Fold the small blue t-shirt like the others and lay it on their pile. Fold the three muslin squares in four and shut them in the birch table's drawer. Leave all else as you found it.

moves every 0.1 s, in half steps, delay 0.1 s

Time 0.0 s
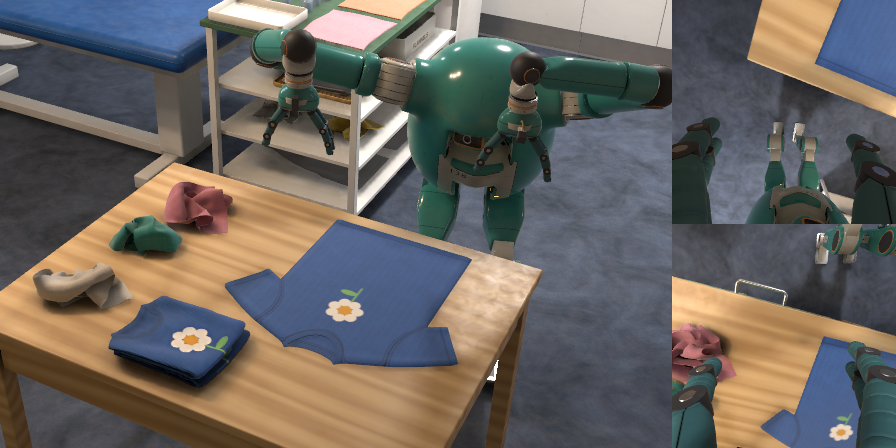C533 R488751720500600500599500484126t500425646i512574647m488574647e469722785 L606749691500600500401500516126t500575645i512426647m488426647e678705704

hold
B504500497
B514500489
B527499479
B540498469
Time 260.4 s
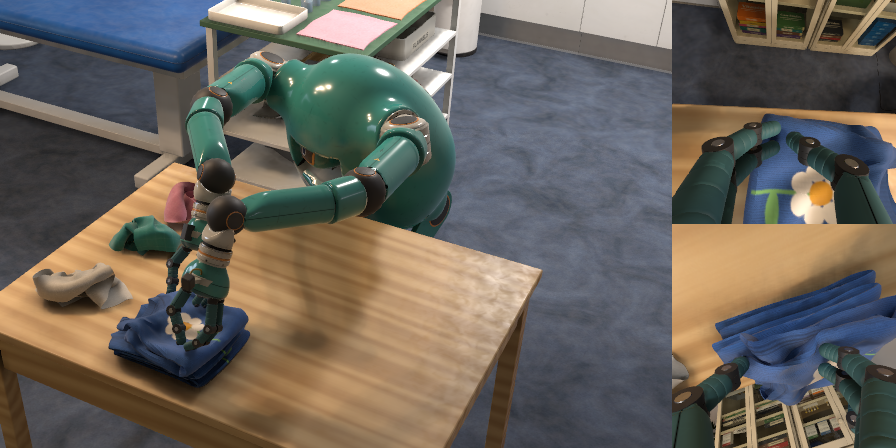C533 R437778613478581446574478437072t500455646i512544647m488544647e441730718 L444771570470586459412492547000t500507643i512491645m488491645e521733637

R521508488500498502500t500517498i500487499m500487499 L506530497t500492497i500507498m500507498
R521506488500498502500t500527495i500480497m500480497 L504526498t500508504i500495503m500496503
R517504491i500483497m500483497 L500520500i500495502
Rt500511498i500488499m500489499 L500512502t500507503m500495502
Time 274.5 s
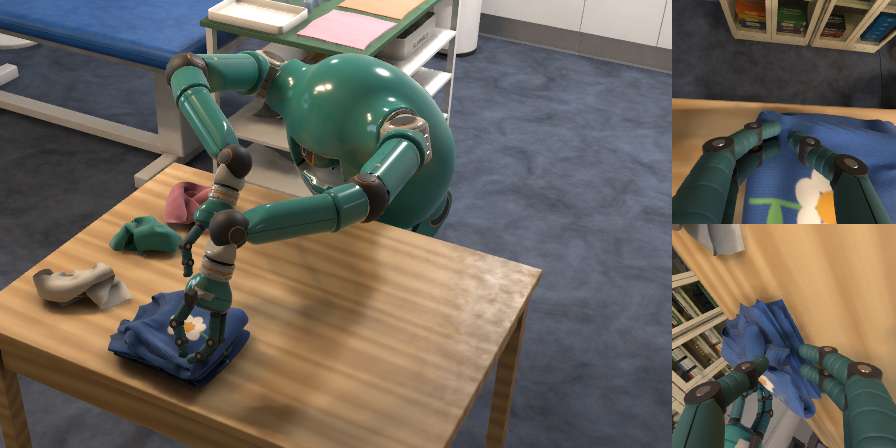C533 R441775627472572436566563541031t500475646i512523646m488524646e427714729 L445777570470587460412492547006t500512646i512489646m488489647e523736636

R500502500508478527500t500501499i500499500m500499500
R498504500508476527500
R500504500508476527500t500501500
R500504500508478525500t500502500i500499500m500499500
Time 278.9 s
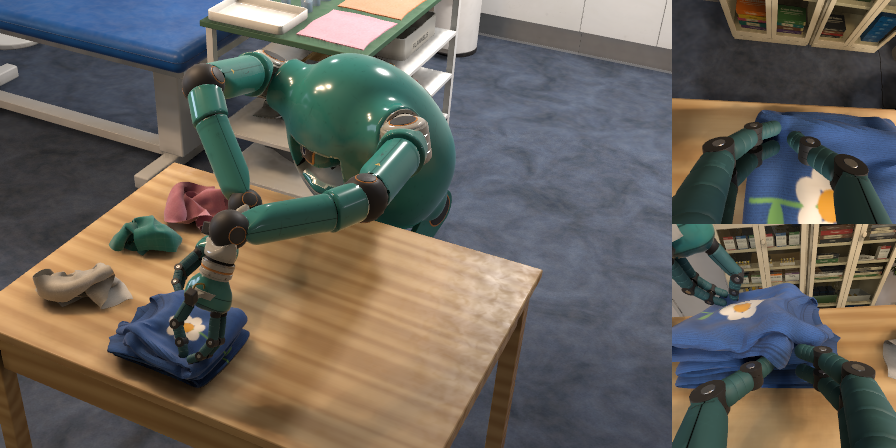C533 R437782619458538417411501545021t500481645i512519647m488519647e436718723 L445777570470587460412492547006t500512646i512489646m488489647e523736636

Rt500497501
Rt500499501i500499500m500499500
R500500498m500498500
R500500498500500502500t500501501i500497500m500496500 Lm500499501
R502500498t500503499i500496499m500497499
Rt500508497i500493498m500494498
R502498498t500511496i500491497m500492497
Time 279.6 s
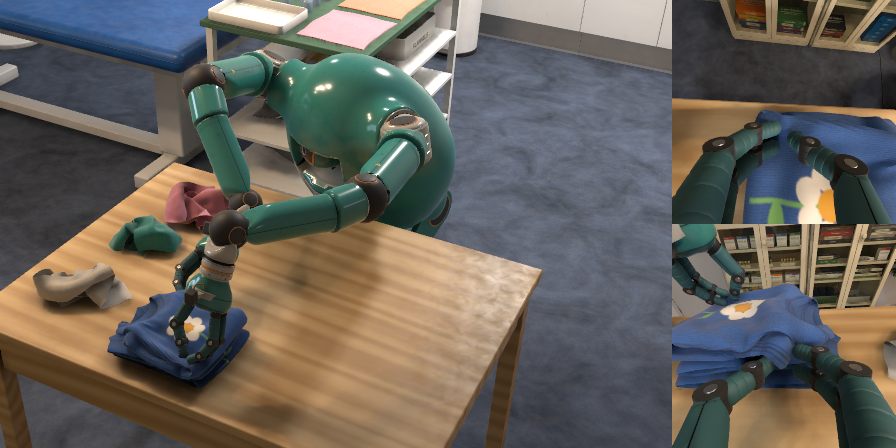C533 R438782619458538417411500545015t500484645i512516646m488516646e437718723 L445777570470587460412492547006t500512646i512489646m488489647e523736636

Rt500511496i500491497m500491497
hold
Rt500505499i500495499m500495499
Rt500504499
Rt500505499i500495499
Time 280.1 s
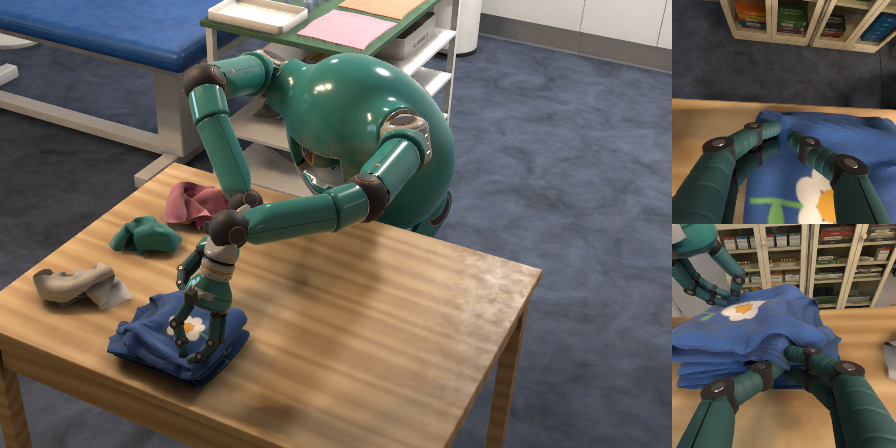C533 R438782619458538417411500545000t500494642i512508645m488508644e437718723 L445777570470587460412492547006t500512646i512489646m488489647e523736636

R502502498m500495499
Rt500506498i500494498
hold
Rt500506497i500493498m500494498
Rt500507497
hold
Ri500493497 Lm500499500
Rm500494498
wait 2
R498500500500500504500 Lm500499501
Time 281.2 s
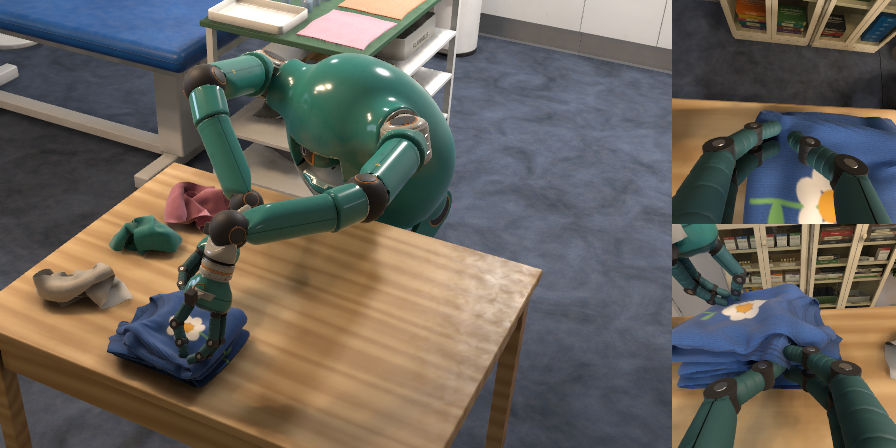C533 R438782619458538417411500545000t500494643i512507645m488506645e437718723 L445777570470587460412492547006t500512646i512489646m488489646e523736636

R496498500503498508500t500508497
R494498503507494513500
R492496503509492517500i500492497
R492496503512490521500e493494507
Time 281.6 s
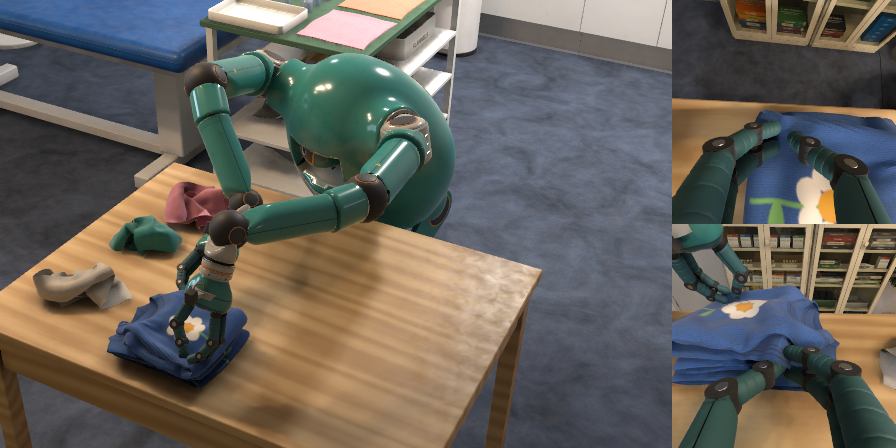C533 R437782619458537417410490542000t500494643i512508646m488507645e438717723 L445777570470587460412492547006t500512646i512489646m488489646e523736636

R492498505512490523500m500493497e491496507
R490498505512490523500t500508496e492496505
R490496503512490521500e487498507
R490498503512490521500e488500505 Lm500499501
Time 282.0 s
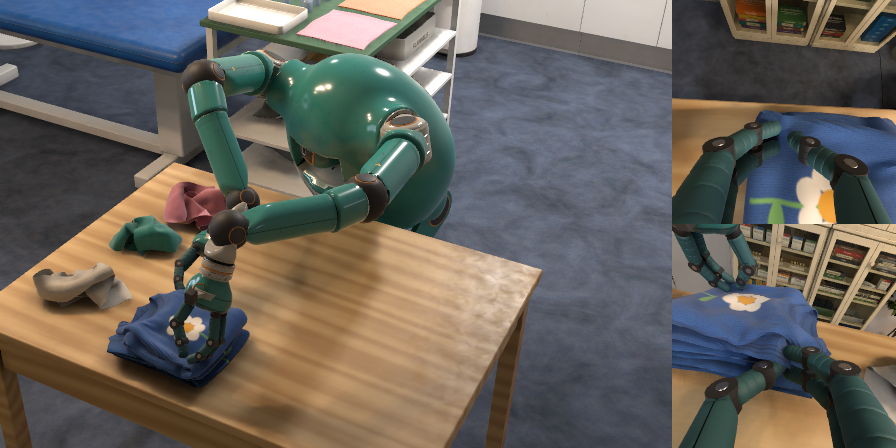C533 R435781620458537417410471533000t500494643i512507646m488506645e436716724 L445777570470587460412492547006t500512646i512489646m488489646e523736636

R490502505510490523500
R490500503510490523500
R490500503512490521500e492498505
R490500503512490521500e488504503
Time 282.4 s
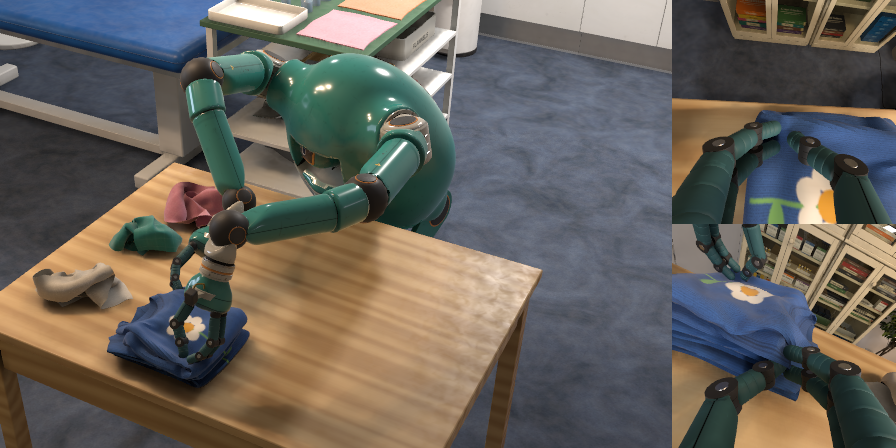C533 R433781621458537417414454523000t500494643i512507646m488506645e435715725 L445777570470587460412492547006t500512646i512489646m488489647e523736636

R488502503512490521500e490500505
R490500503512490523500e488502505
R490500503512490523500e488502505
R488502501512490521500e492502503
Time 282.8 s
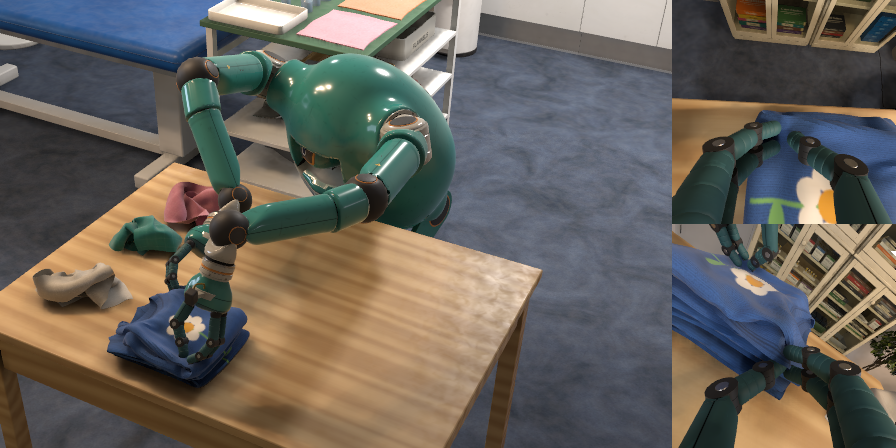C533 R431781622458537417422439512000t500494643i512507646m488506645e432716726 L445777570470587460412492547006t500512646i512489646m488489647e523736636

R488500501510490521500e492502503
R488500501510490523500e490502505
R488502501512490523500
R490502501512492519500
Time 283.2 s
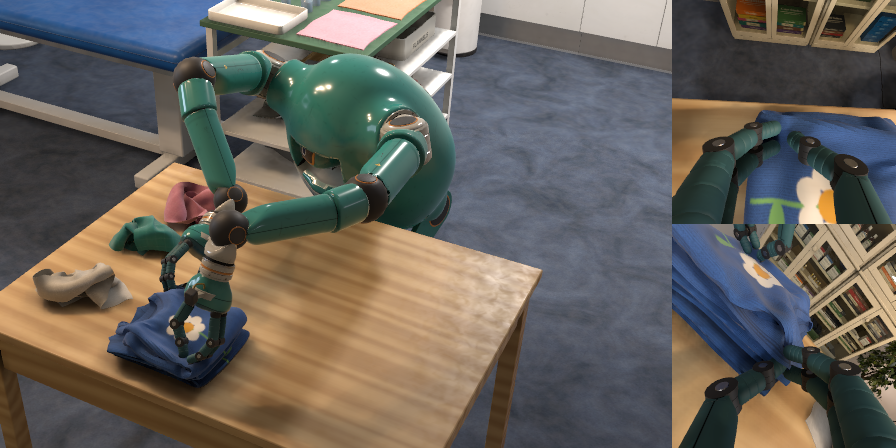C533 R429781622458537417433426501000t500495643i512507646m488506645e431716726 L445777570470587460412492547006t500512646i512489646m488489647e523736636

R492500501507494513500e500498500
R494500501505496510500e492506501
hold
hold
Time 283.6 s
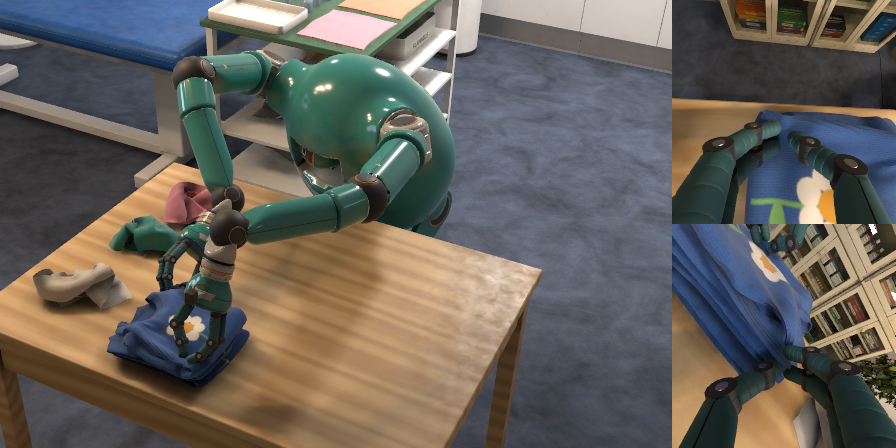C533 R428781622458537417439421496000t500495643i512507646m488506645e431716727 L445777570470587460412492547006t500512646i512489646m488489647e523736636

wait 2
Rt500511494i500489495m500491496
Rt500515492i500486494m500488495
Rt500510495i500490496m500492497
Rt500499500i500500499m500501500
R500498502t500491502i500506501m500508502
R501498506t500491502i500506501
R501496512t500489502i500509501m500510501
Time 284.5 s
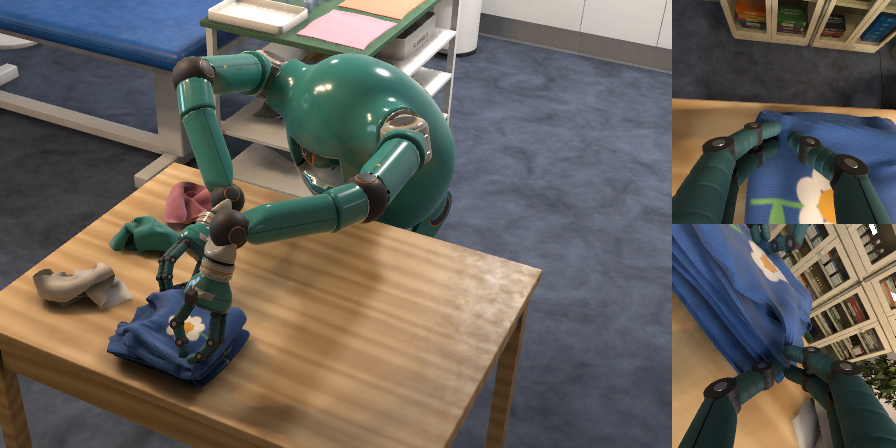C533 R428780623458537417439421496003t500490644i512510646m488510646e430715727 L445777570470587460412492547006t500512646i512489646m488489647e523736636

R505496516t500494500i500505500m500505500
R507494513t500497500i500503500
R507494513e489496509
R509492511e485500509 Lm500498500
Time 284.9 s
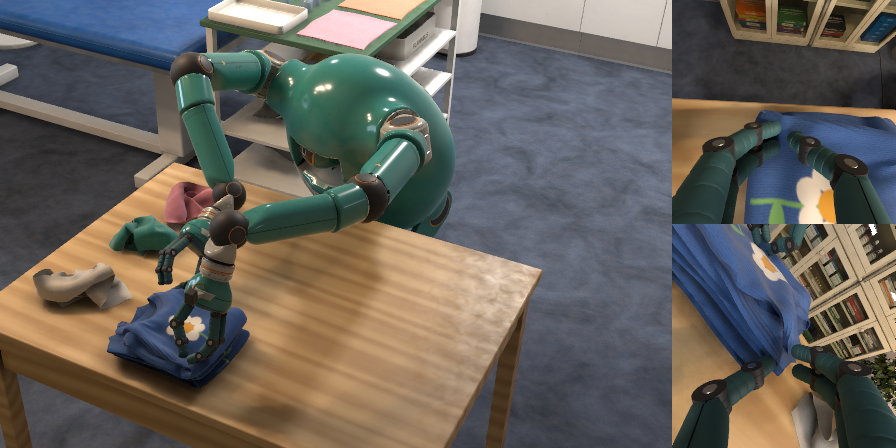C533 R429780625458537417439421496016t500482645i512516646m488516647e430713728 L445777570470587460412492547006t500512646i512489646m488489647e523736636

R509494511t500501500e487498509
R509492509
R507496507
Lm500499501
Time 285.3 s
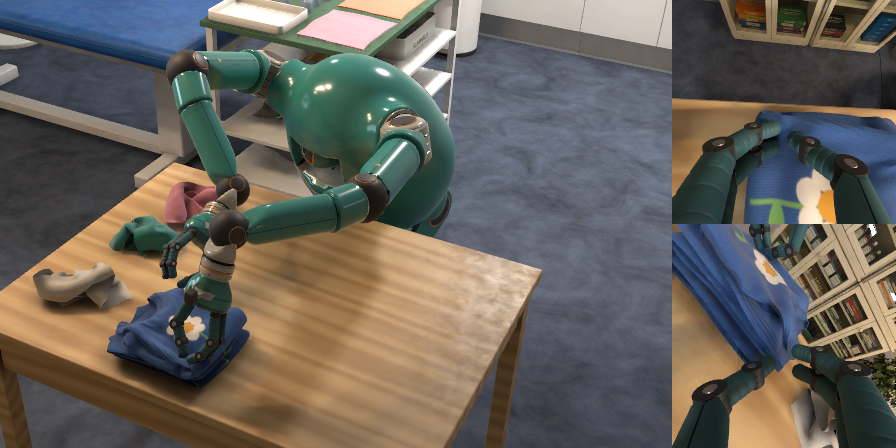C533 R431778628458537417439421496016t500483645i512516646m488516647e427713730 L445777570470587460412492547006t500512646i512489646m488489646e523736636

hold
hold
R506490496504496500500t500502500i500499500m500498500
R513480491508492501500t500506498i500495499m500495499 Lm500499502
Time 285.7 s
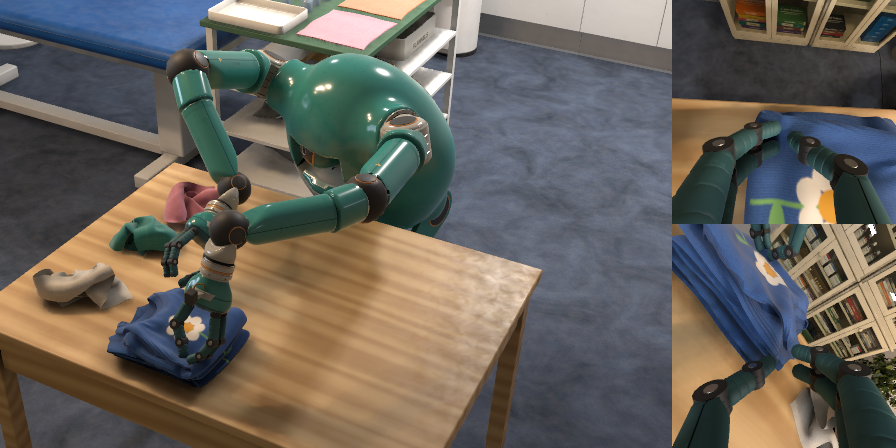C533 R431777628459538417439421494015t500484645i512516646m488516647e427712730 L445777570470587460412492547006t500512646i512489646m488489646e523736636

R521470486514488503500t500503499i500497499m500497499e505478510
R529466484518484502500t500510496i500491497m500492497e501482510
R531468481518482504500t500501500i500499500m500499500e501488506
R530476479517480507500t500508497i500494498m500493498e502494502
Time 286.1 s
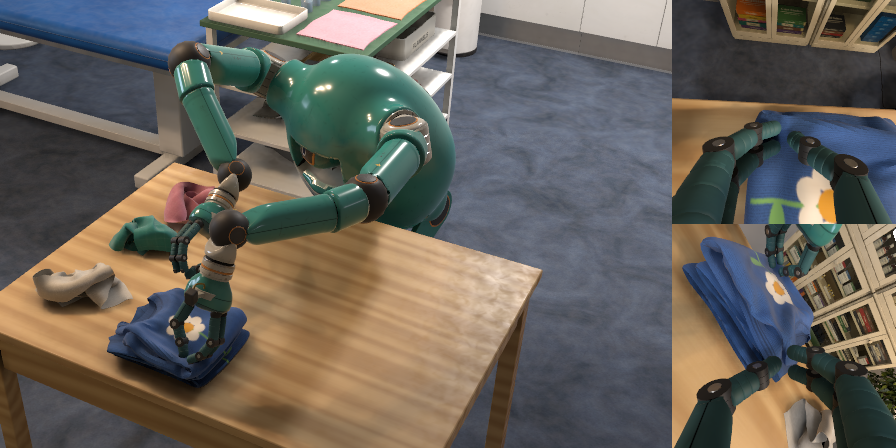C533 R437770625466547418442421479001t500491643i512509645m488509645e428708732 L445777570470587460412492547006t500512646i512489646m488489647e523736636

R528488480513480509500t500498502i500501501m500501501e508498497
R524492480509480511500t500506498i500494498m500495498 Lm500498500
R522492478507478513500t500494503i500503502m500504502
R520492478505478516500t500495502i500504502e509502493
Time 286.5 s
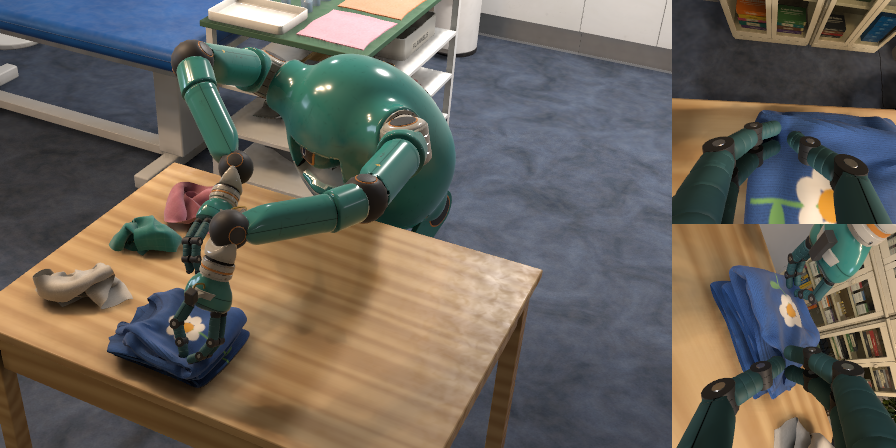C533 R443768620475551418453419464000t500493643i512507644m488507644e431707731 L445777570470587460412492547006t500512646i512489646m488489647e523736636

R520496476507478515500t500495503i500504502m500503502e509506491
R520496474507478513500t500498501m500501501
R520494472507478513500t500503499i500498499m500498499e513508489
R518496472507478513500t500501500i500501500m500499500e505518488 Lm500499501
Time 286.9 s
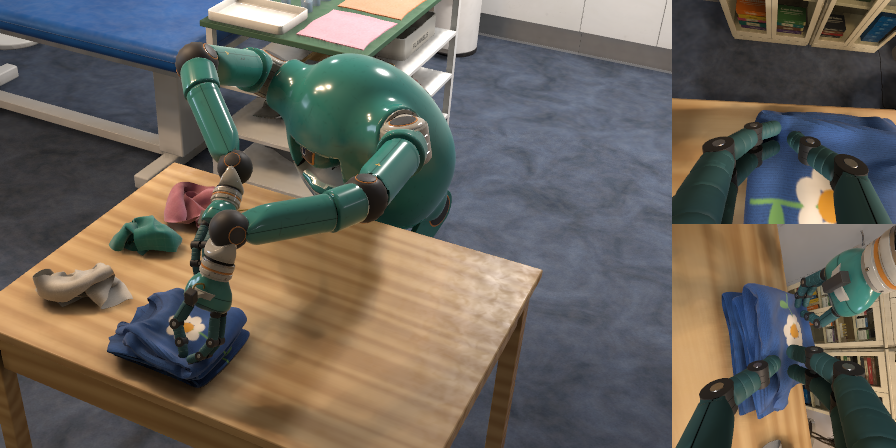C533 R447766615483553417469417454005t500489645i512511646m488510646e433709729 L445777570470587460412492547006t500512646i512489646m488489646e523736636

R518498470507478513500t500503499i500498499m500498499
R515498469505480514500t500499501i500500501m500500501
R519498466505480514500t500503499i500498499m500498499
R519498464505480514500t500507497i500494498m500494498
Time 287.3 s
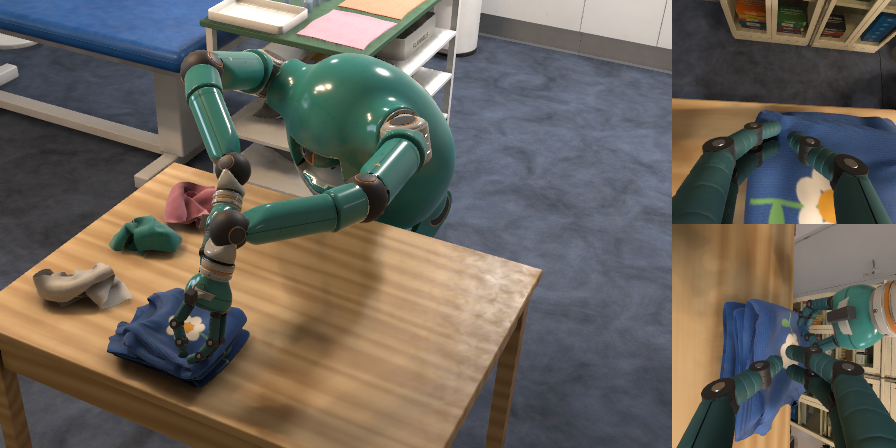C533 R451766609490555417483417447003t500490645i512510646m488509646e436711726 L445777570470587460412492547006t500512646i512489646m488489647e523736636

R521502462505482512500t500499500i500500501m500501500
R523506458503488508500m500502501
R524512452503494506500
R524520448t500498501i500501500
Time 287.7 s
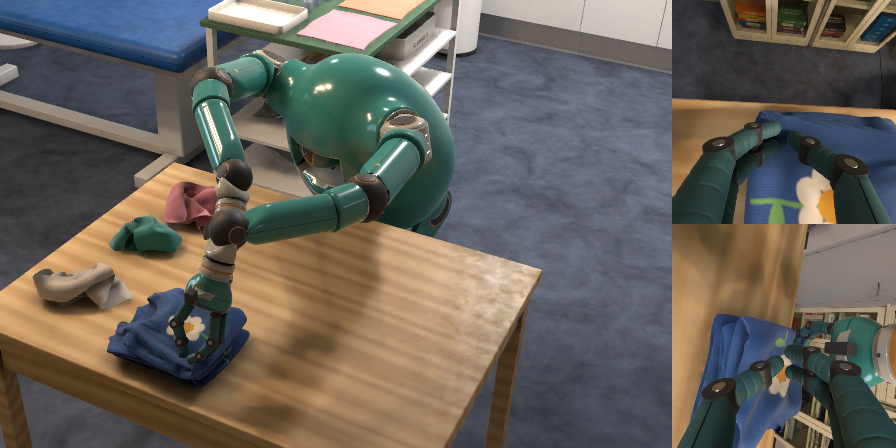C533 R456767600495558419495418442002t500490645i512509647m488509646e444723719 L445777570470587460412492547006t500512646i512489646m488489647e523736636

R518520456
R511516467498500500500
R504508482
hold
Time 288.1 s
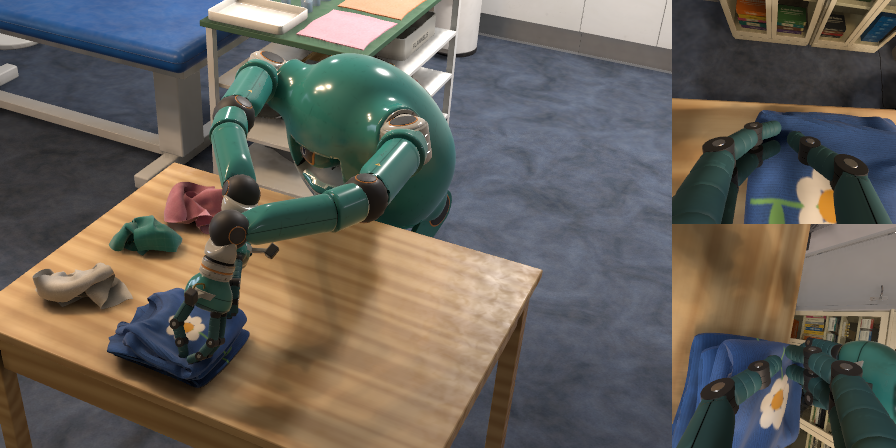C533 R459771593495558419496419442003t500489645i512509646m488509646e455734714 L445777570470587460412492547006t500512646i512489646m488489647e523736636

hold
hold
hold
R500502498
R500508498
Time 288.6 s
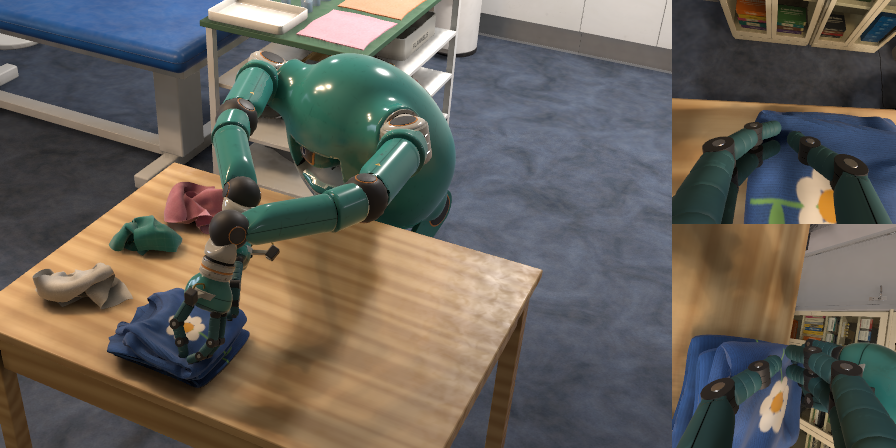C533 R459771592495558419496418442003t500489645i512509646m488509646e455735714 L445777570470587460412492547006t500512646i512489646m488489647e523736636

R500512500
R500512500
R500512500
R500512500
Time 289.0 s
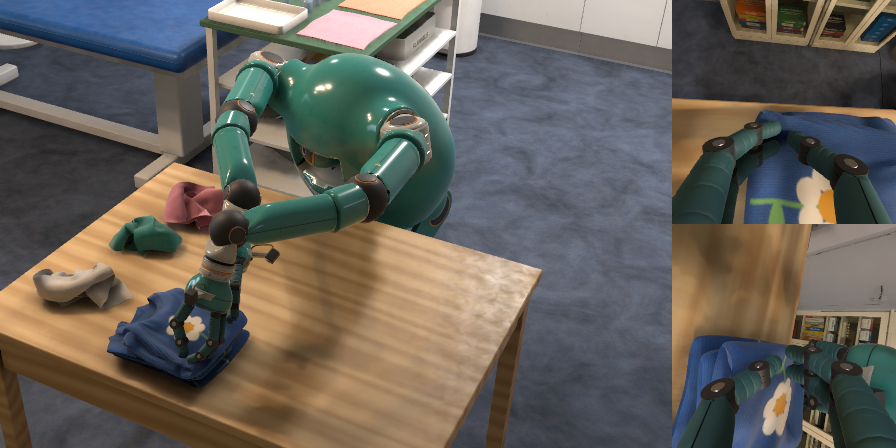C533 R459773592495558418496418442003t500489645i512509646m488509646e455736714 L445777570470587460412492547006t500512646i512489646m488489647e523736636

R500512498
R498512498
R500514500498500500500
R500512500 Lm500498500
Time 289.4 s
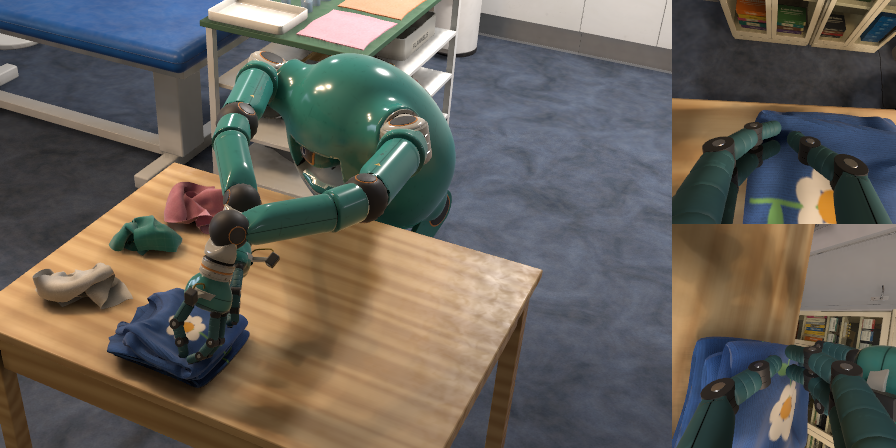C533 R459776592495558418496418443003t500489645i512509646m488509646e454737714 L445777570470587460412492547006t500512646i512489646m488489647e523736636

R500512498
R500514498
R500514500 Lm500498501
R500510500t500498501
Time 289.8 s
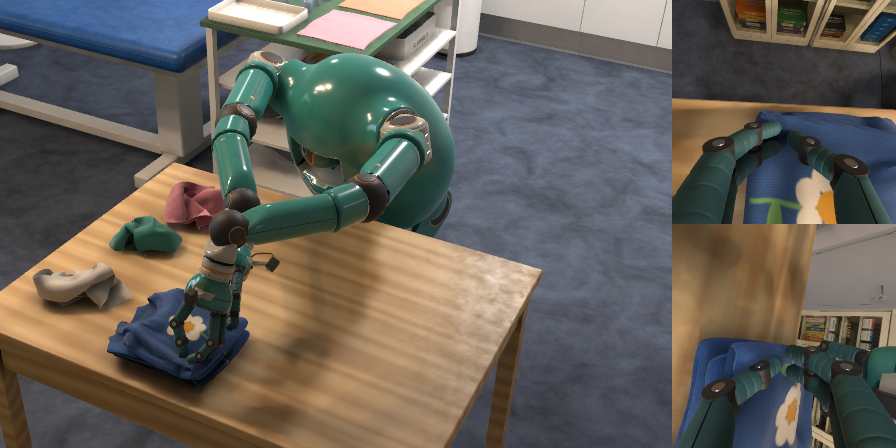C533 R459778592494557418496418443001t500491645i512509646m488509646e454738714 L445777570470587460412492547006t500512646i512489646m488489646e523736636

hold
Rt500496502
Lm500499501
Rt500495502
R500498500t500495502 L498502500t500501500m500498501
R498486500t500494502 L498492500
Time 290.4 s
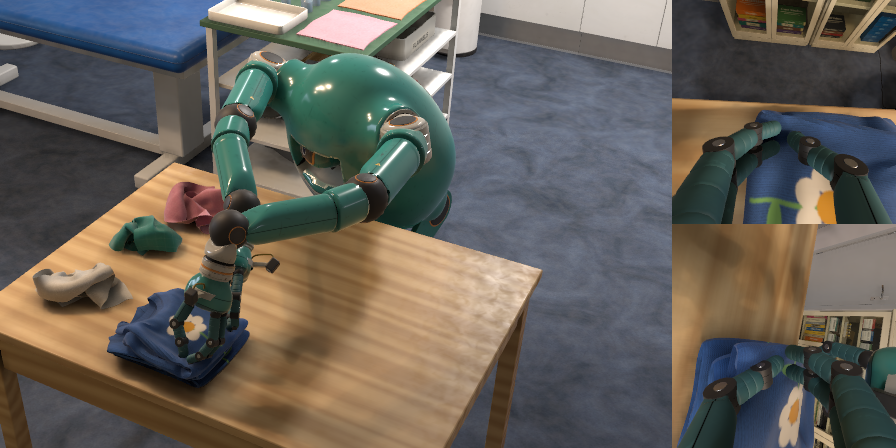C533 R459778593494557418496418443001t500491645i512509646m488509646e454737714 L445777570470587460412492547006t500512646i512489646m488489646e523736636

R494472503 L496480502498500500500t500502500i500498500m500496501
R491460509 L494468503
R483458513t500499500 L490466505496500502500t500504500i500496500m500496500
R475472514500504502500t500502499 L481472510494500503500m500498500
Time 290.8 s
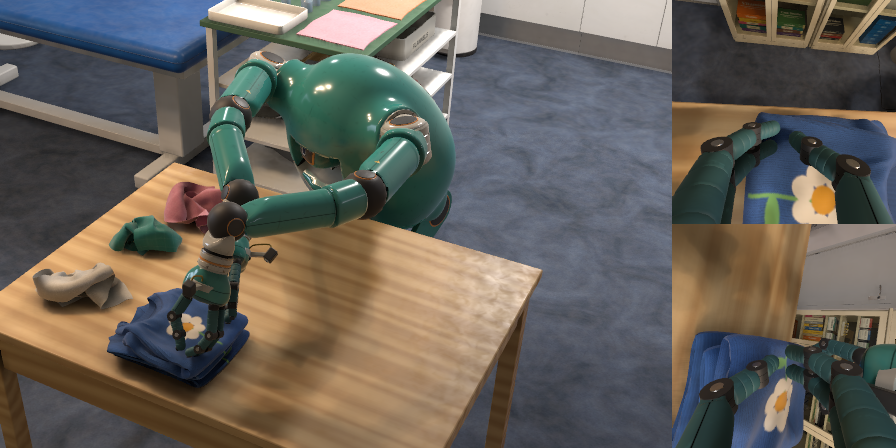C533 R457770594494557418496418443006t500486647i512509646m488509646e450731716 L444771571470586459412492547012t500515646i512487646m488485647e522733637

R465484517500508500500t500503499 L471480515492500503500t500505500i500495501m500496500
R458490522500510500500 L458486520492500505500
R448490527500510500500 L448488523492500505500t500506500i500494500m500495499
R446496529500510500500 L442490527492500505500t500504500
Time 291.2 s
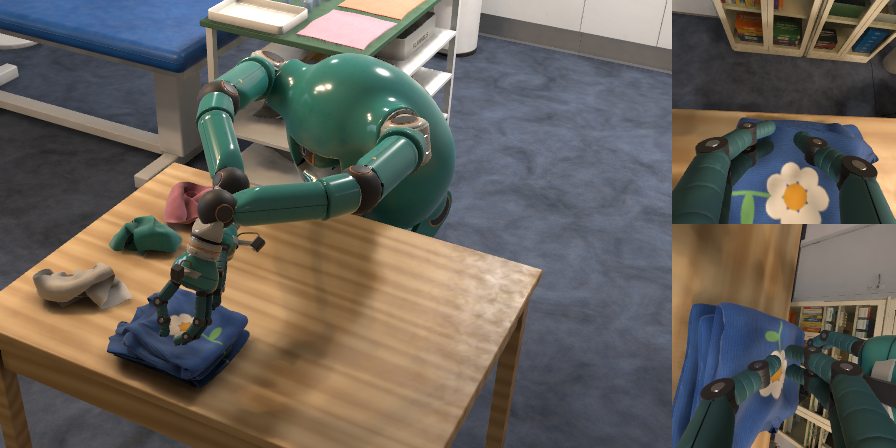C533 R448768599489557418492418444004t500489646i512509646m488509646e443724719 L435768574468583454412492547022t500520646i512482647m488481647e518732639

R448498527498510500500 L444494527492500505500t500506500i500494500m500494500
R454500524500508500500e477472518 L448498527492500503500t500504500m500496500
R458502520500508500500e483480511 L450500526492500503500t500505500i500494500m500495500e466496521
R459506516500510500500 L450502526492500503500i500496500m500496500
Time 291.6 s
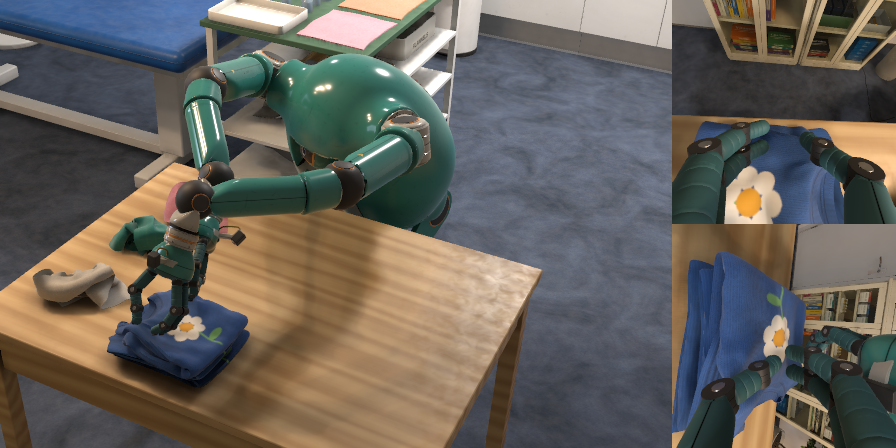C533 R439767603484556419489417445003t500489646i512509646m488509646e438719722 L425767579466580450412493548032t500525646i512476647m488476647e512732642

R461512513500510500500 L452504524492498503500t500505500i500495500m500495500
R463518509500510500500 L454510524492498503500m500496500
R466518507500508500500 L458508524494500503500t500504500i500496500m500496500
R474516504500506500500 L467508519496500502500t500502500
